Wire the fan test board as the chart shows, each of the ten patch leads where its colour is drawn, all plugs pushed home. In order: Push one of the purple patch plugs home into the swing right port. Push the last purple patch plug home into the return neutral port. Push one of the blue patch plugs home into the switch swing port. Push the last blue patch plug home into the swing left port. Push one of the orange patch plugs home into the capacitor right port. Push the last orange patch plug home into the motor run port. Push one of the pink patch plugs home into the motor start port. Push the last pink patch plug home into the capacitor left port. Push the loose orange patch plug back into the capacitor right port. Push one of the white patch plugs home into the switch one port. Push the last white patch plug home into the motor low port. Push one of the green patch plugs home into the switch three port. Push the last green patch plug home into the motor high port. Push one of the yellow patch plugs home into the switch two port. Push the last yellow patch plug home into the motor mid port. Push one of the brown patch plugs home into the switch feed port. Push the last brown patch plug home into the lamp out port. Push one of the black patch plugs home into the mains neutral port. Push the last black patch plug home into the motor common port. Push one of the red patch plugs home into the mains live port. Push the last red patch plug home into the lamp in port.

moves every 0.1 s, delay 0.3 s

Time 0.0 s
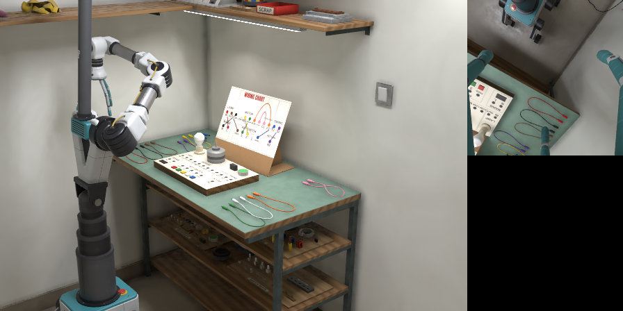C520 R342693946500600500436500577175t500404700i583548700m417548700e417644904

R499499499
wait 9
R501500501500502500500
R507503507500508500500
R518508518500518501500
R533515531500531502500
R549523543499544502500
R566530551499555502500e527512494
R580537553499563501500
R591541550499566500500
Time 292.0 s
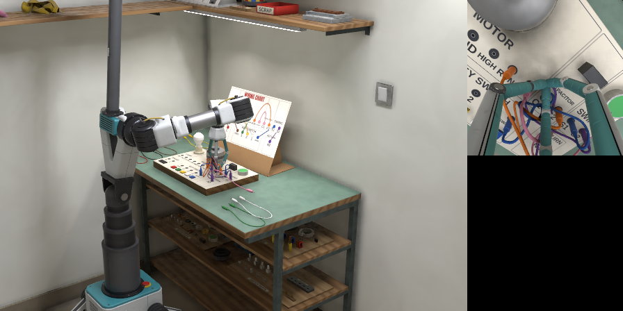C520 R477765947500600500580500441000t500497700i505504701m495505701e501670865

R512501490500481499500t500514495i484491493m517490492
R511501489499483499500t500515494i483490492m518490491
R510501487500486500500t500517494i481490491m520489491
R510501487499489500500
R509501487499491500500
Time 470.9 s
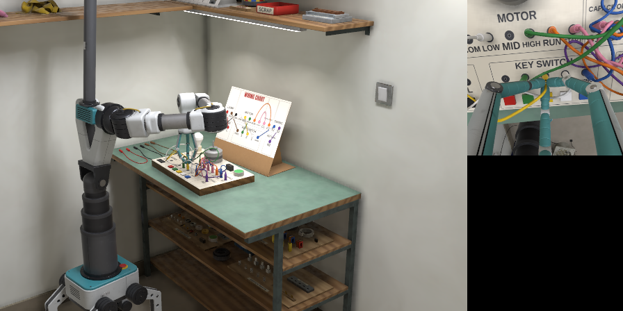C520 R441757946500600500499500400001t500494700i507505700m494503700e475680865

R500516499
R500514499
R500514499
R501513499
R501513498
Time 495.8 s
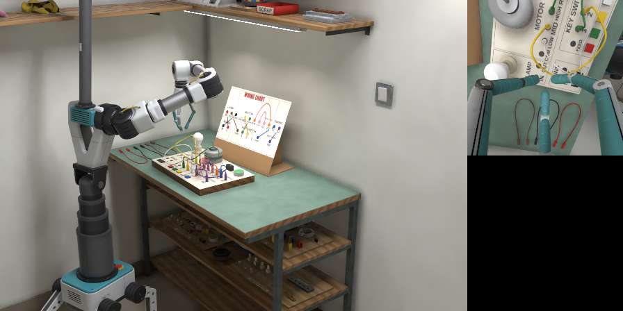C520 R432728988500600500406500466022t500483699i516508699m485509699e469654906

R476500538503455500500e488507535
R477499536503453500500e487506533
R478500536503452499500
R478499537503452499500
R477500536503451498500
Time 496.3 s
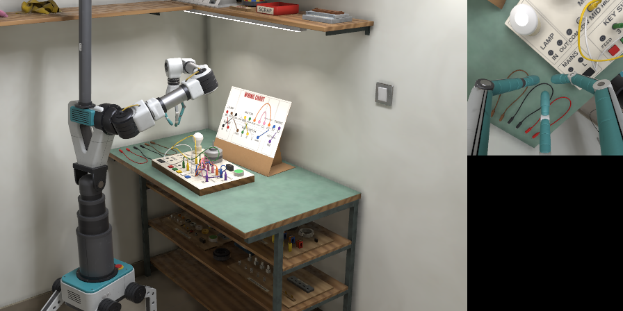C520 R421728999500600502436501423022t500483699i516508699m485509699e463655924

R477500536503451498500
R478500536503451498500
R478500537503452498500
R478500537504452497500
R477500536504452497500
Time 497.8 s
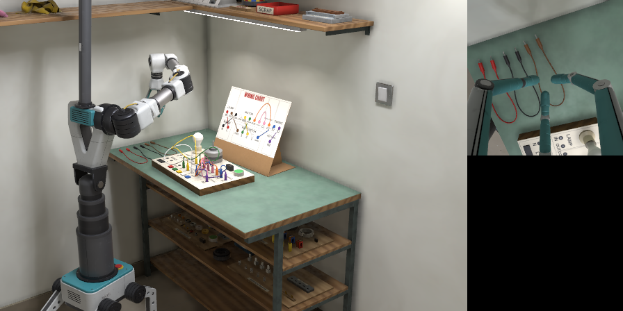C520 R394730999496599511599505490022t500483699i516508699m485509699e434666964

R490538514504458495500
R492543512504464495500
R492543511503472496500
R493539510502480497500
R494531508501488499500
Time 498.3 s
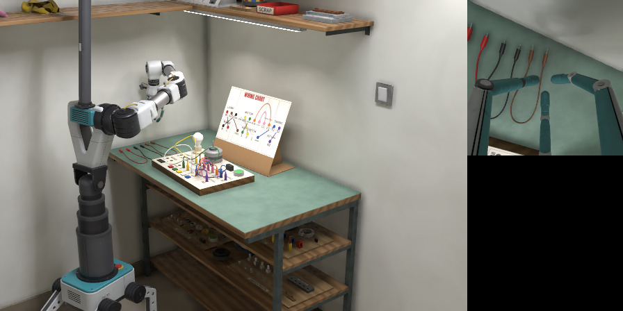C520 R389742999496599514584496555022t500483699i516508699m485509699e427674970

R495523506
R496514503
hold
hold
hold
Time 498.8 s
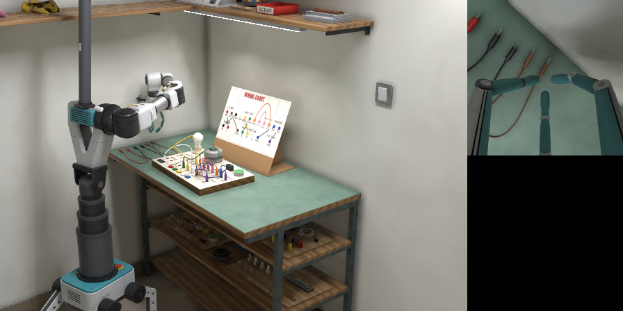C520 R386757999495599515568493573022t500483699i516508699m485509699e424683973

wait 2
R499506501
R498515502
R498527503500501499500
R497534504
R497534504
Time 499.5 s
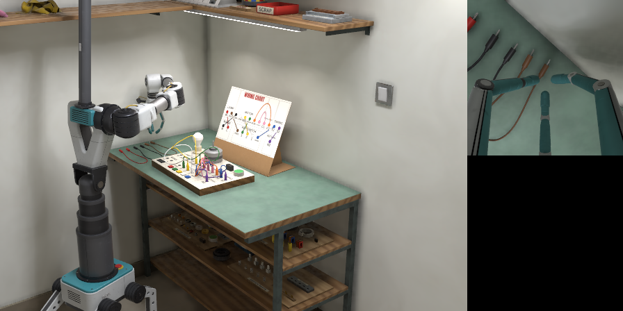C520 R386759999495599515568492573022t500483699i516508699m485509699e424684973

R497529504
R498519502
R498511501
R498505500
hold
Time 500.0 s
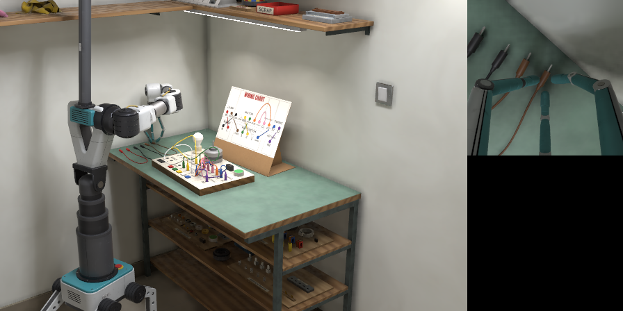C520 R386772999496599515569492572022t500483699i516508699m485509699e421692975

hold
Rt500504500i496498500m504498500
hold
Rt500504500i496498500
Rt500499500i500501500m504497500
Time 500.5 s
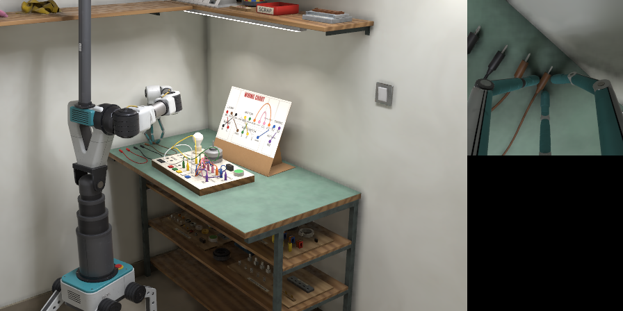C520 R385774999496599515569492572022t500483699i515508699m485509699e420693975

Rm504497500
Rt500502499i497498499m502498499
Rt500507498i492495497m506497497
hold
Rt500505499i496497499m505497498
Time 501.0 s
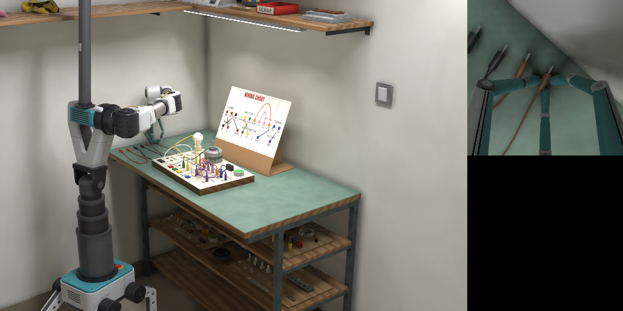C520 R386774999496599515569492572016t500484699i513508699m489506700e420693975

Ri498497500m504496499
hold
hold
hold
R500500497i499496499m503495498
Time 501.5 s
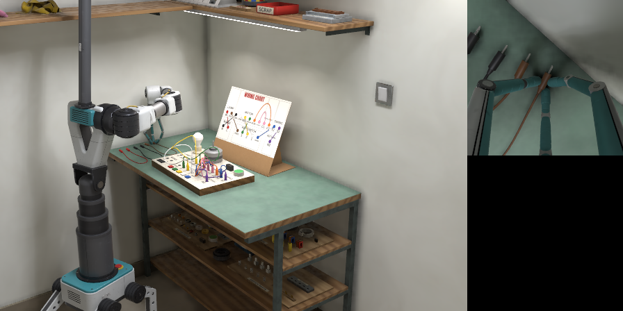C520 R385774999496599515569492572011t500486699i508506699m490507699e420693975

R501500493t500504499m502495498
R502500488500501500500i500497499
R503500484m502496499
R503500485
R503500487m501496499
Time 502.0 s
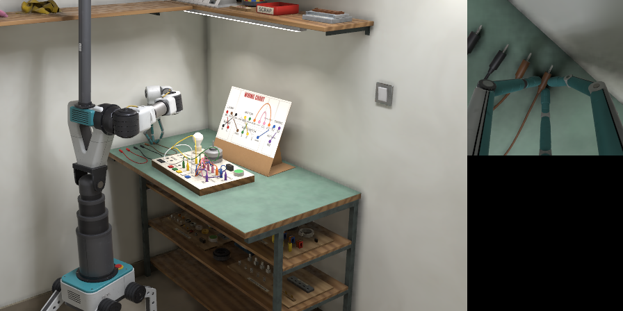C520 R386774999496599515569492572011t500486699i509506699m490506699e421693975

hold
hold
hold
hold
Rt500502500i500499500m501498500
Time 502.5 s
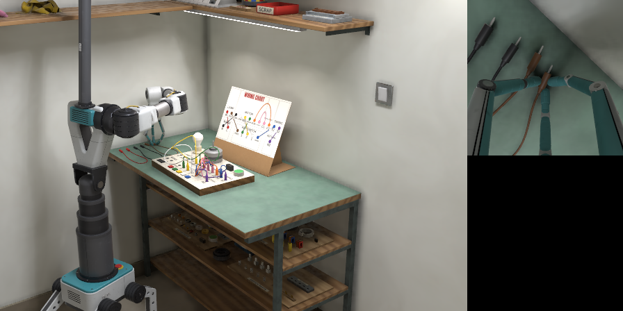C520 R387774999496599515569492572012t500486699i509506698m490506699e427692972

Rt500500501i500500501m500500501
Rt500499500i501500500m499500500
Rt500498500i502500500m498500500
Rt500497499i502500499m498500499
Rt500498500
Rt500498500i501500500
hold
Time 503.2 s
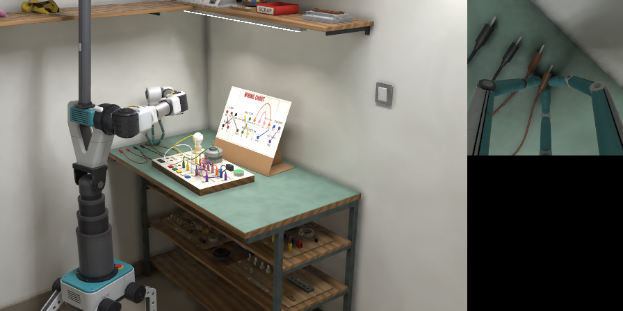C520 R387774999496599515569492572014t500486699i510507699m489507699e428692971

R498498501498500499500t500498501
R497495503494500498500
R496492504490500497500t500498501
R495490505488500496500i501501500m498501500
R495491504490500497500i502501501m498501501
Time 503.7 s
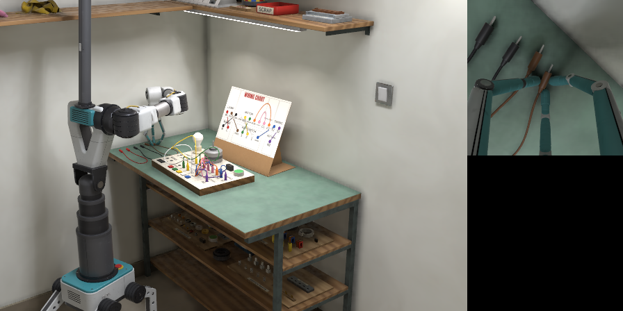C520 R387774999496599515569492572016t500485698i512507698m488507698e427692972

R497494502494500498500i503501501m498501501
hold
R500499499
Rm499500500
hold
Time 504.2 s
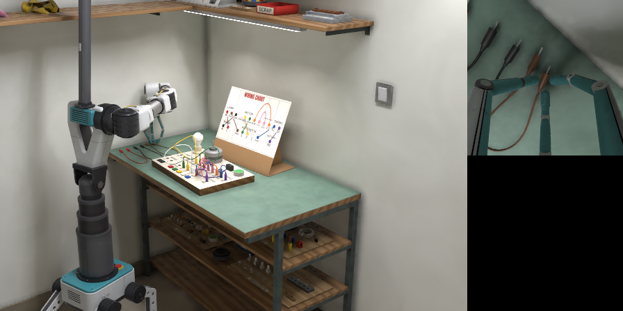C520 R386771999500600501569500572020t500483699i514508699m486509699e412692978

hold
hold
R499499498
hold
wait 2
R499501500500496500500
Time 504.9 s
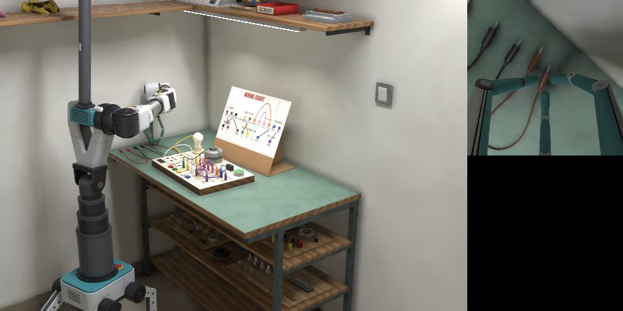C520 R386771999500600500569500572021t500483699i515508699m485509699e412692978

R499503501500493500500
R498506501500490500500
R498507501500490500500
R497507500500492500500
R498505500
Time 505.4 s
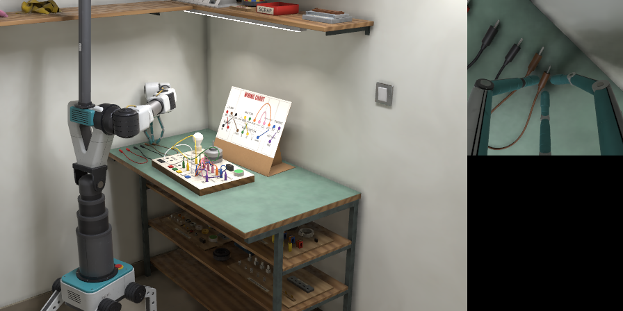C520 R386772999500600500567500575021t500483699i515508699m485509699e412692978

hold
Ri501501500
hold
hold
Rt500504500i496498500m504498500
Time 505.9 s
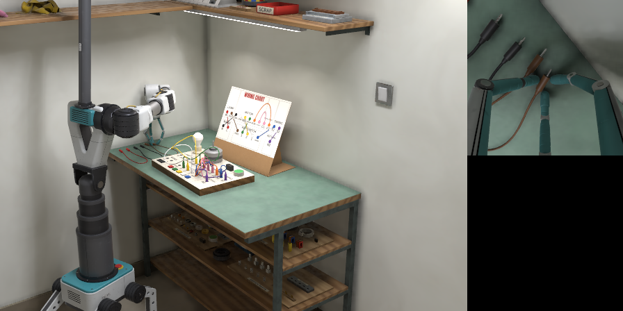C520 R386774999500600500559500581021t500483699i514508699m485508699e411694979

hold
Rt500504500
Rt500499500i501500500m504498500
Rt500503499i497498499m503498499
Rt500506498i493495497m507496497
Ri493496498
